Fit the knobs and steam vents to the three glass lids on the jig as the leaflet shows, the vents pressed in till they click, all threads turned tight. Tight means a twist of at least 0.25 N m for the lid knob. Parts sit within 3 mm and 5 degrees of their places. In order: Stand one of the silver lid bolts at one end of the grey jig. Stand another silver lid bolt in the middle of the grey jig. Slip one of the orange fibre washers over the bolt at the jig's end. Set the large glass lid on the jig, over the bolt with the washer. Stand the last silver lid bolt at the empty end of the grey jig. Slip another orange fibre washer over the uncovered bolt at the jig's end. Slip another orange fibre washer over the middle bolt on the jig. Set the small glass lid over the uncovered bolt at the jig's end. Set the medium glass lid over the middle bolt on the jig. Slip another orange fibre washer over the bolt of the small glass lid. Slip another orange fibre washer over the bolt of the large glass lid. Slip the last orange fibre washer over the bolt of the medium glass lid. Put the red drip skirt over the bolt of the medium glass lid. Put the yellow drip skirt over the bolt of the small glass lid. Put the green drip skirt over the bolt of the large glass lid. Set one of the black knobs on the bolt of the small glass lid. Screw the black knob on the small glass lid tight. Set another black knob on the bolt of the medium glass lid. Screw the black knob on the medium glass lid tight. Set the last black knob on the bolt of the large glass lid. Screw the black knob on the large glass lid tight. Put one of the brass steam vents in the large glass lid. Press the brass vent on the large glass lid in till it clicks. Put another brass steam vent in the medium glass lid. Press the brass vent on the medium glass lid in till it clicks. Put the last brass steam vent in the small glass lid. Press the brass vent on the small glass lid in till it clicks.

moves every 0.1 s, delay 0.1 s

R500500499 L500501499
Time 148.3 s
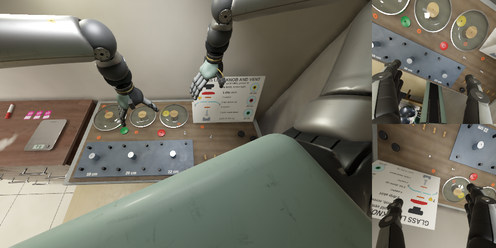C559 R529603361500600499407500463126t500425645i523574647m500574647r477574647e591508329 L452611331500600499593500537126t500576645i523426647m500426647r477426647e399516285

Ri500503499r500503499
Ri500511495r500511495
Ri500517491r500517491
Ri500520489r500520489
hold
Ri500513491r500513491
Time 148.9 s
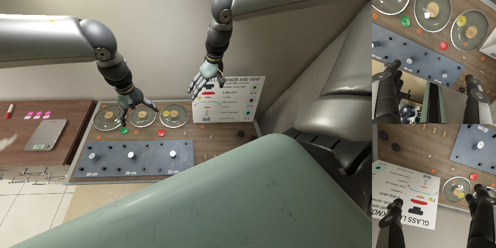C559 R529603361500600499407500463126t500425645i523589640m500574647r477589640e591508329 L452611331500600499593500537126t500576645i523426647m500426647r477426647e399516285

Ri500507494r500507494
hold
Ri500504496r500504496 L499500498
Rt500504500m500496500 L492499495e496493494
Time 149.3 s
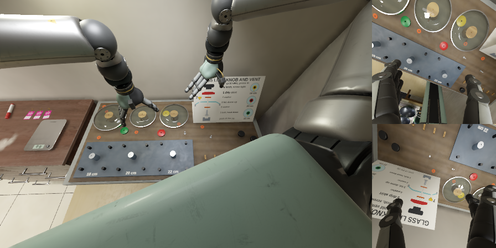C559 R529603361500600499407500463126t500424645i523599633m500574647r477599633e591508329 L452611331500600499593500537126t500576645i523426647m500426647r477426647e399516285

Rt500507500m500493500 L480497490e490486485
Rt500510500m500490500 L466494485e479487476
Rt500511500m500490500 L456493480e470492469
Rt500510500m500489500 L450494477
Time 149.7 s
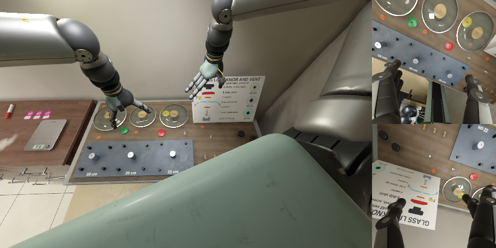C559 R529603361500600499407500463115t500432645i523599633m500565647r477599633e590508329 L441609327500600499593500537126t500576645i523426647m500426647r477426647e394512279

Rt500508500m500489500 L450496477
Rt500506499m500489499 L450498478
Rt500506499m500489499 L450499478
Rt500506500m500489500 L450501477
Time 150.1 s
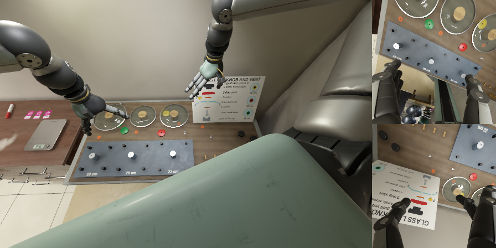C559 R529603361500600499407500463093t500441645i523599633m500552647r477599633e591508329 L419607318501600500593500537126t500576645i523426647m500426647r477426647e380511263

R500501498t500507500m500489500 L450503478e479504464
Rt500508500m500488500 L450506478e482506465
Rt500509500m500488500 L450507478e484509466
Rt500509500m500488500 L457508480
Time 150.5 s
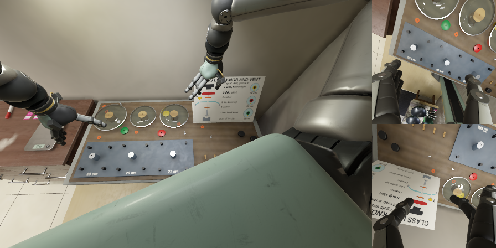C559 R529604361500600499407500463073t500448645i523599633m500539646r477599633e591508330 L397609309501600499593500537126t500576645i523426647m500426647r477426647e369514247

Rt500509500m500488500 L466507485
Rt500509500m500488500 L478505490
Rt500509500m500488500 L491502495
Rt500509500m500495500
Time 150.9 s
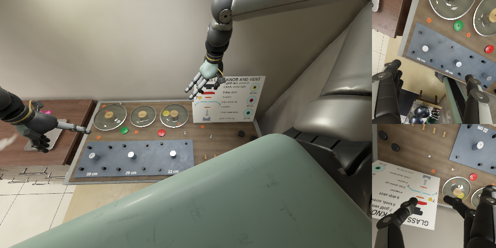C559 R529603361500600499407500463051t500458645i523599633m500526647r477599633e591508330 L384611304501600499593500537126t500576645i523426647m500426647r477426647e365518237

Rt500511500m500495500
Rt500512500m500496500
Rt500512500
Rt500513499m500498500
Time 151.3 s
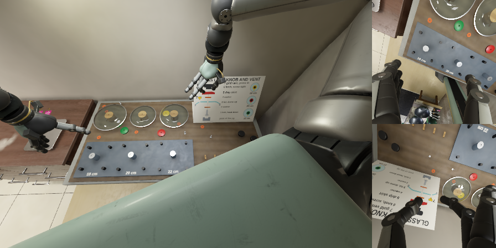C559 R529603361500600499407500463033t500469645i523599633m500519647r477599633e591508330 L384611304500600499593500537126t500576645i523426647m500426647r477426647e365519236

R501501498t500506498i500503497m500491497r500503497
Rt500520492i500501499m500470485r500501499
Rt500502500i500504496m500501500r500504496
Rt500504499i500504496m500499500r500504496
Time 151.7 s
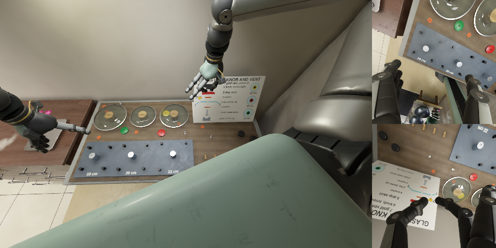C559 R529603361500600499407500463003t500482642i523598634m500503640r477598634e591508330 L384611304500600499593500537126t500576645i523426647m500426647r477426647e365519236

Rt500496503i500504496m500517507r500504496
hold
R502500499
R504500500500502500500
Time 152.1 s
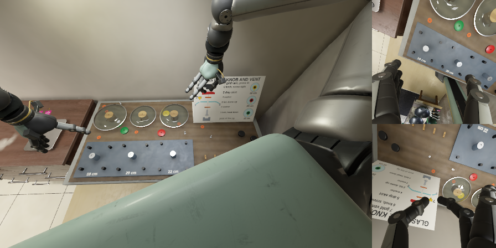C559 R529603361500600499407500463017t500481644i523597634m500516646r477597634e591508330 L384611304500600499593500537126t500576645i523426647m500426647r477426647e365519236

R508500501500504500500
R512500501501505500500i500504497r500504497e506497495
R516500501501506500500e508496493
R519500502500508500500e510498493
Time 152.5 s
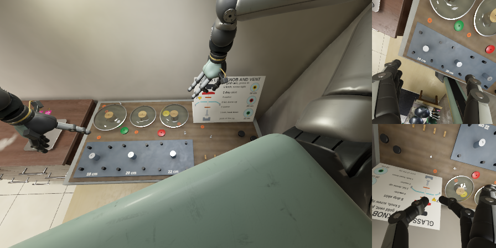C559 R533603362500600500405500469020t500480645i523598634m500517646r477598634e593508328 L384611304500600499593500537126t500576645i523426647m500426647r477426647e365519236

R522500502500510500500i500504496r500504496e514499491 L501501498
R525500502500511500500e515500490
R527501500500513500500i500504497r500504497e516500488
R528502499500514500500e518500486
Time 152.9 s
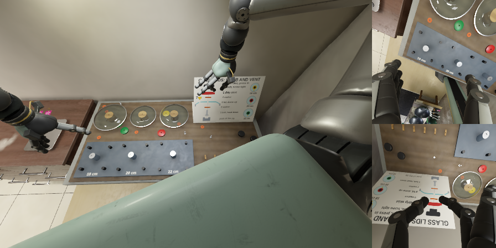C559 R542603363500600500401500484020t500480645i523599632m500517646r477599632e599507324 L384611304500600499593500537126t500576645i523426647m500426647r477426647e365519236

R530503497500515501500e520502485
R531505495499516502500e522504484
R530507492498517502500e521506484
R529510490497518503500e522509483
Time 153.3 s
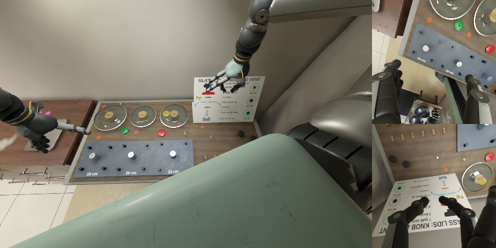C559 R555605361498600499400498508020t500480645i523603629m500517646r477603629e609509317 L384611304500600499593500537126t500576645i523426647m500426647r477426647e364519236

R527512488496518504500e523512482
R523514487496517504500e522517484
R519516486496516505500e522519483
R514518487497514506500e521521483
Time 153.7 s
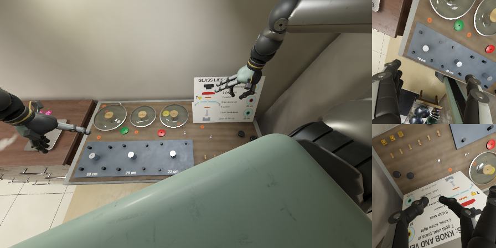C559 R565610356490599494406493534020t500480645i523603629m500517646r477603629e619515309 L384611304500600499593500537126t500576645i523426647m500426647r477426647e364519236

R508520488497512507500e520526485
R501522489497510508500e518531488
R495523490497508509500e515533490
R488524490497506510500e511535493
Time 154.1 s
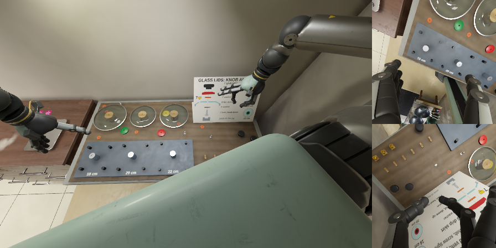C559 R567619351477597492415484550020t500480645i523603629m500517646r477603629e628527302 L384611304500600499593500537126t500576645i523426647m500426647r477426647e364519236

R481524489497504511500e508538495
R473524489497503511500e504539499
R466523488496501510500
R460522488496499510500e495542510 L500501499
